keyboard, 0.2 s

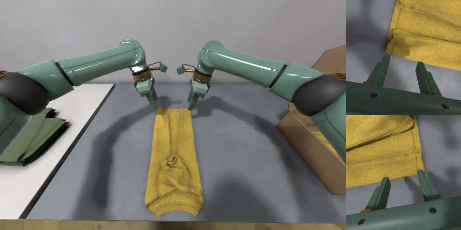R 79 337 410, -23 97 -1, 3 2 100, 50. L -83 332 417, 24 97 1, 3 0 -100, 49. Base. Head 0 45. Camera 424, 0 71 71, 100 0 0

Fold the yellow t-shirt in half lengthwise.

R> d1 w2 q1 L> d1 e1
